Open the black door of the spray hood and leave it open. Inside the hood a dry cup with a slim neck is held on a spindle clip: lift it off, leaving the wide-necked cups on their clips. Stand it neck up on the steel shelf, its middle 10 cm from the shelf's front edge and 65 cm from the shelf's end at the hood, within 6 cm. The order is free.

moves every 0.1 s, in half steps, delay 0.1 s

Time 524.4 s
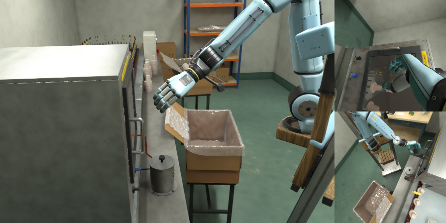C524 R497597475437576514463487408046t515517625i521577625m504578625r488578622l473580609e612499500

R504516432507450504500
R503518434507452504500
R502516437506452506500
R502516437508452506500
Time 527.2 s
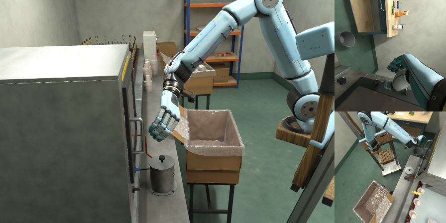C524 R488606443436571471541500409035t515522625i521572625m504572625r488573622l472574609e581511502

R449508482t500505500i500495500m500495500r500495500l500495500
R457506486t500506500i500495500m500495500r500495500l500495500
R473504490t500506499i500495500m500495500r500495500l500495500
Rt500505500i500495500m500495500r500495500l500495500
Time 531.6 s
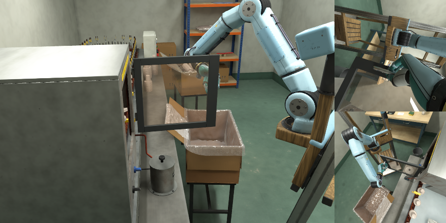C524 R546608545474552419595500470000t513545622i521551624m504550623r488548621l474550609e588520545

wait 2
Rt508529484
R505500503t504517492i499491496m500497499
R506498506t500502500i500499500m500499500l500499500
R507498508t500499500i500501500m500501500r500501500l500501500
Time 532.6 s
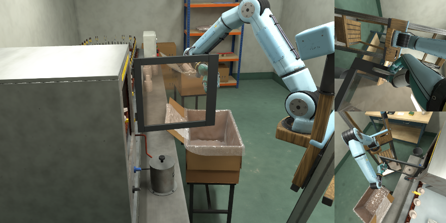C524 R547608548476553419596500471000t513540623i521552625m504552623r488550621l475552609e588521546

R506494510t501493499i500509500m500510501r500511500l499510500
Rt502488500i500513501m500513502r499515501l499512500
Rt503483500i500514501m500514502r499520500l498515500
R502498501t502484501i500513500m500513501r500512500l500511501
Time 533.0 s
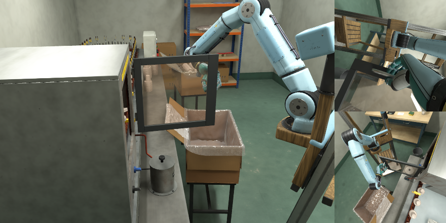C524 R547608550476553419596500471019t514530623i521563625m504564624r487563622l474564609e588521546

Rt500491501i500510500m500509501r501510500l499511500
Rm500505500l499507500
hold
Rm500501500r500501500
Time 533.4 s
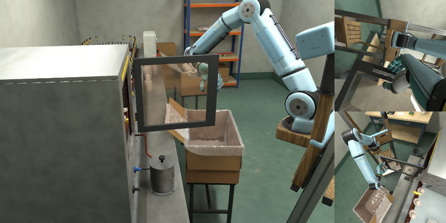C524 R547608550476553419596500471042t515518624i521575625m504575625r488576622l472577609e588521546

Rl500501500
R499498497
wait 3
R506492514t500499500i500501500m500502500r500501500l500502500
R513484532500502500500t500495500i500505500m500505500r500505500l500505500
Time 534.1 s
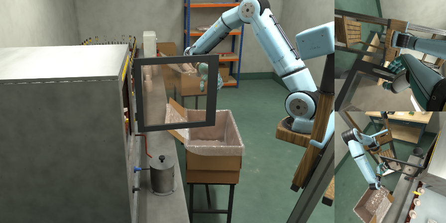C524 R547608550476553419596500471043t515518624i521575625m504575625r488576622l472578609e588521546

R520480543500510504500t500492500i500508500m500508500r500508500l500507500
R525480543502522508500t500490500i500510500m500510500r500510500l500508500
R536480535503532511500t500489500i500511500m500511500r500511500l500509499
R547478523504540509500m500508500l500507498
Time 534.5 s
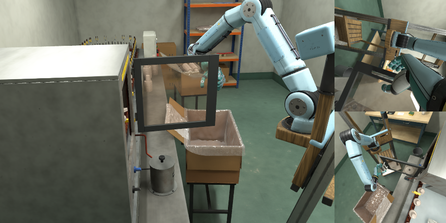C524 R550605557469553421593502464062t515509624i521585625m504585625r488586622l472588609e591521548

R557476503505544507500
R566472483507546504500
R573470457509546500500
R575470436509548496500
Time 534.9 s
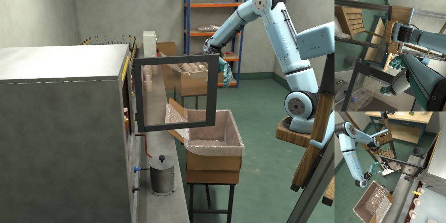C524 R557602558451553431584507445073t515503624i521591625m504591625r488591622l473590609e601514544

R575468411508548493500
R568468393508546493500
R554468377508546493500
R536468368508546493500
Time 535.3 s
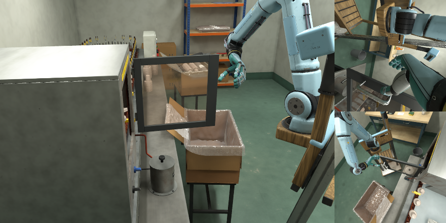C524 R569596544434558452563508423074t515503624i521591625m504591625r488591622l473590609e616503526

R507472363508544493500
R479476364507542495500
R447482374506540497500
R424486387505538498500
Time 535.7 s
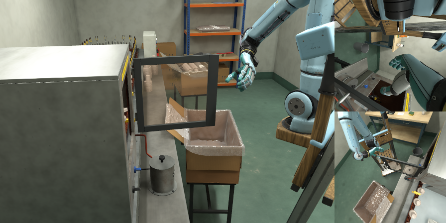C524 R569592523427563473542511410074t515503624i521591625m504591625r488591622l473590609e632497500

R407490398503534499500
R396494406501532503500
R389500411500530504500
R386506417499530506500
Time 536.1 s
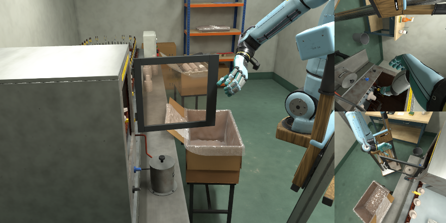C524 R554591507423564490523513404074t515503624i521591625m504591625r488591622l473590609e641498487

R382512424498530508500
R380518427496530507500
R376524434494530506500
R375528441494528506500
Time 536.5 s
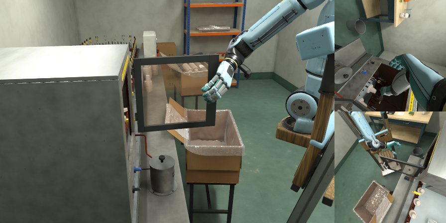C524 R537593497421562501508512401074t515503624i521591625m504591625r488591622l473590609e639498488

R373532449493528505500
R372536455491526504500
R371542461489526503500
R368546466488524501500
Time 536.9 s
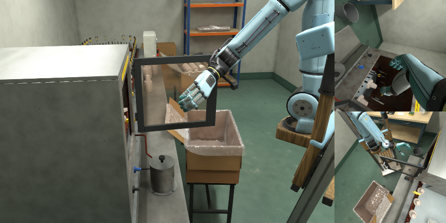C524 R516598489421560512491509401074t515503624i521591625m504591625r488591622l473590609e625497498

R369548469489524499500
R369550473489524499500
R370550476490526497500
R368552480490526497500
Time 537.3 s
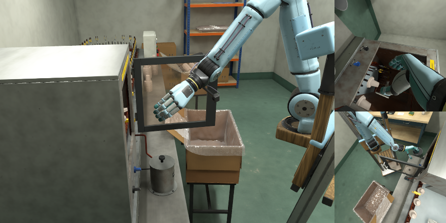C524 R493607484424562521475502403074t515503624i521591625m504591625r488591622l473590609e604502508

R369554482492526498500
R369556487494528499500
R370558492498528499500
R372560498500530500500
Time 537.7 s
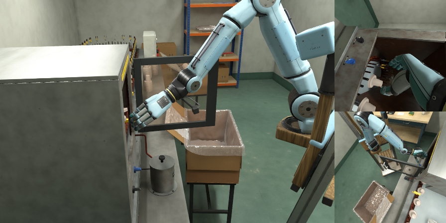C524 R472616483430565529460498408074t515503624i521591625m504591625r488591622l473590609e583510509

R383558503502528501500
R395556510502526501500
R413548515504522502500
R430540517504516502500
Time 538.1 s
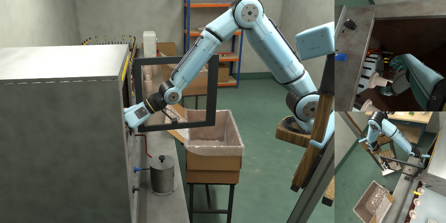C524 R453626484436566540446499416074t515503624i521591625m504591625r488591622l473590609e567521500

R455524512504510502500
R476512507
hold
hold
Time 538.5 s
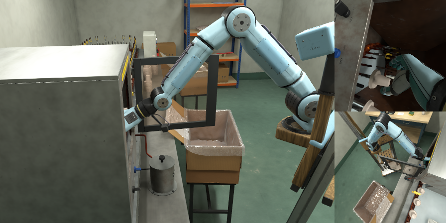C524 R446630487438565545441500419074t515503624i521591625m504591625r488591622l473590609e560527495

hold
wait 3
R504498502
hold
hold
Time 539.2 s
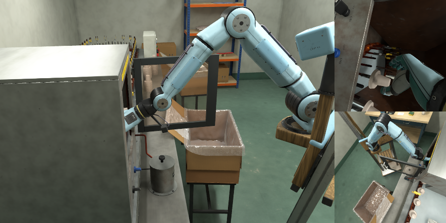C524 R446630487438564545441500419074t515503624i521591625m504591625r488591622l473590609e560527495

hold
R491506513t500503500i500499500m500498500r500498500l499500500
R478514525t500506500i500495500m500495500r500495500l499496500
R468524535t500509500i500492500m500492500r500492500l499493500
R465524536t500511500i500490500m500490500r500490500l499492499
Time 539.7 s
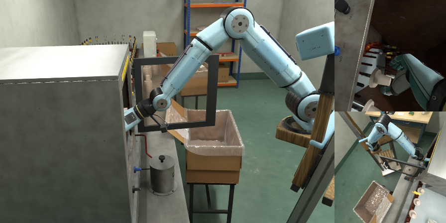C524 R445631489438564545441500419069t515505624i521589625m504589625r488589622l473587610e558528496

R470524536t500511500i500489500m500489500r500489500
R475518530t500511500i500489500m500489500r500489500l500495499
R483512518t500510500i500489500m500489500r500489500l500493500
R493504510t500509500i500489500m500489500r500489500l500490500
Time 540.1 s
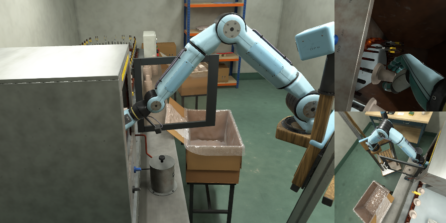C524 R440635494438564545441500419046t515517624i521578625m504578625r488578622l472578609e554533501

Rt500509500i500495500m500495500r500495500l500495500
Rt500497500i500500499m500495500r500495500l500495500
Rt502511497i500491498m500497499r500495500l500495500
Rt503525491i500483495m500494497r500496500
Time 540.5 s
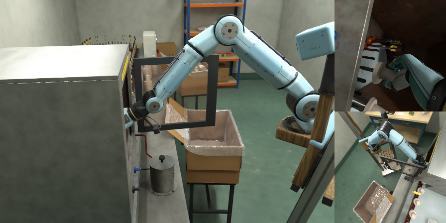C524 R438636495438564545441500419030t514524625i521571626m504567626r488566622l473569609e553534502

Rt504535486i499479493m500492496
R503496499t503529489i499480494m500494497
R502490496t504530489i499478494m500493498r500498500l500498500
R502480496t504528490
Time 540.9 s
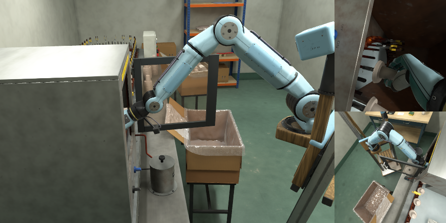C524 R438636496438564545441500419024t515528623i521569625m504564624r488563622l472565609e553535503

R502466496t504528489
R504454497t503522493i500483495m501496498
R504442497t502515496i500487496m501498499
R503432499t502512497i499488497m500499500
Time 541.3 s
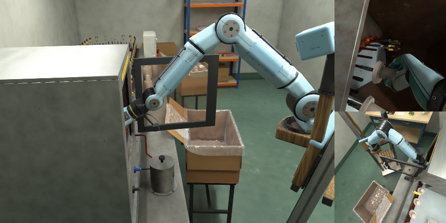C524 R438633496438564545441500419023t514528623i521569626m504563624r488561622l473563609e555533503

R502430501t502511497
R502432501
R502446501
Rt502514497i500487497m500498499
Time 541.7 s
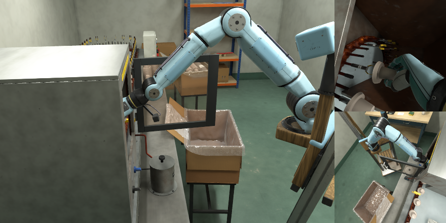C524 R438623495438564545442500419024t514527624i521569626m504564625r488561622l473563609e559528504

Rt503515496i500486496
Rt503517496i499485496m501496499l500499500
Rr500499500l500498500
R503496499
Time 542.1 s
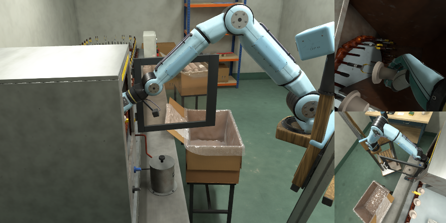C524 R438618495438564545441500419023t514527624i521568626m504563625r488561622l473563609e561526504

hold
Rt502515496i500486497m500498499
Rt502514496i500487497
R503496499t502513497
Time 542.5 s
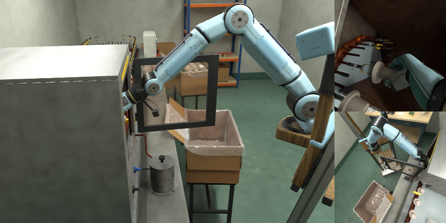C524 R438618495438564545441500419023t515527624i521568626m505563625r488560622l473561609e561526504

Rt502512497
Ri499488497m500499500
Rt502511497
hold
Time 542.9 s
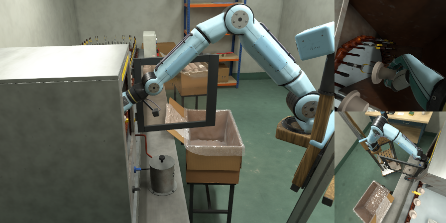C524 R438618495438564545441500419024t514527624i521568626m504563625r488560622l473561609e561526504

Ri499489497
R506496497
R527488487499498502500
R552478478498494504500t502512497i500488497
R579462474497490505500t502513497
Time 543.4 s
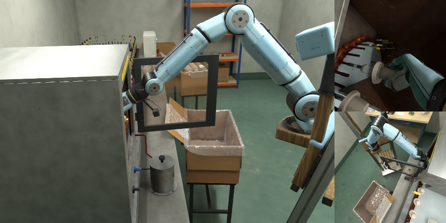C524 R439617495438564545442500419024t514527624i521568626m504563625r488560622l473561609e562525504

R600452478496486507500
R613438483495484509500t503514497
R620428491495484509500t503515496i499487496m500498499
R619418498495484509500t503517496i499486496
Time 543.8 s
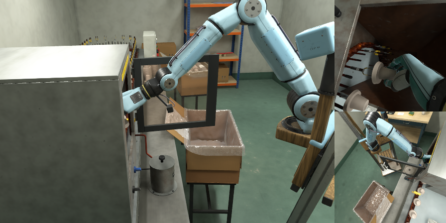C524 R453610491432563539447496415024t514527624i522568626m504563625r488560622l473561609e574516507

R615410505495484509500
R606400513495486509500
R596392519498488508500
R582384525500490509500
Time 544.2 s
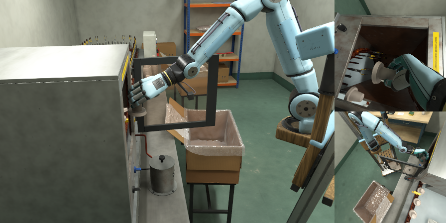C524 R469598491427560532454492411023t515527624i522568626m504563625r488560622l473561609e594506511

R568378529502492510500t503515496i499487496
R555374536502494508500
R544370541502496505500t503514497
R535370548503498504500m500499500
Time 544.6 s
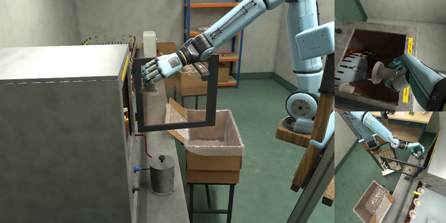C524 R483577496421555527461489409023t515527624i522568626m504563625r488560622l473561609e614499506

R529372556501498503500t503514496
R524376569502498501500t503512497i499489497
R518386585502498496500t502510498m500500499
R514402602501498494500
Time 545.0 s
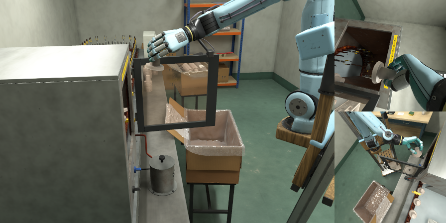C524 R488555504419553526462488408024t515527624i522568626m504563625r488560622l473561609e626497497

R509422616503498490500i499490498
R504452629504498488500t502512497
R500480636504500488500t502514496i499488497m500499500
R498512637502500488500t502515496
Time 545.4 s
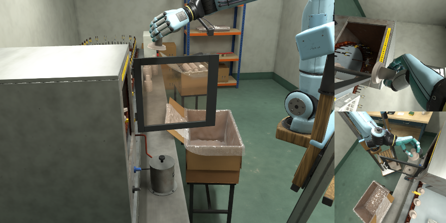C524 R490542522421556526463491407025t515526625i521568626m504563624r488560622l473561609e625498500

R493538632502498488500t502511498i499488497
R490564621501498489500
R488584612503496490500t502511497e456524596
R489598598502496492500i500489497m500500501
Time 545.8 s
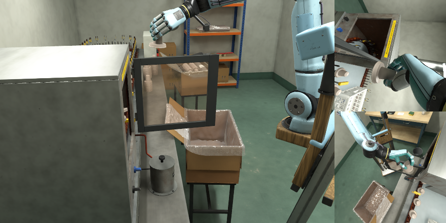C524 R489546544425561526464495407024t515526625i520568626m504563625r488560622l473561609e618500513

R490610587502496492500
R492616575501496494500
R494624567501496494500t501509499i500491498m500499499
R496628559501496494500t501507499i500492498
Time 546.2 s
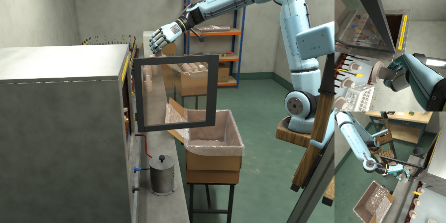C524 R487564560428564525466498406024t515526624i521567626m504563626r488560622l473561609e611504528

R496630554501496494500
R497632548500496496500t502508498e466548581
R497634544500496496500t502510498e467554584
R499636540t502512498i499491498
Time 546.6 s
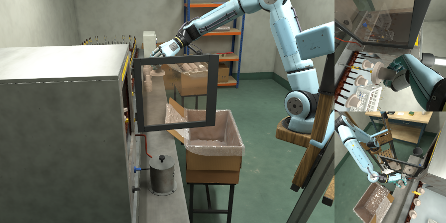C524 R486586569429567523468499405025t515525625i521567626m504562625r488560622l473561609e604511541

R499636540499498497500t502510498
R499636536499496497500t502511497
R498636533
R499638531t502510498e466578577
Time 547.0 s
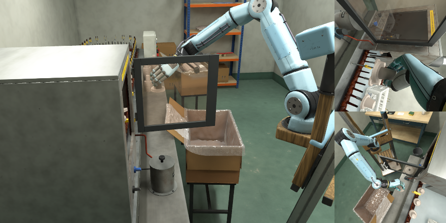C524 R485608576430568522470499405025t515526625i521568626m504563625r488560622l473561609e599521554

R500638530501498498500i500490497m500499499e469582576
R501640528501498498500t502512497i500489497m500498499e471588575
R501640523501498498500e471592571
R500640521501498498500m500499500e472596566
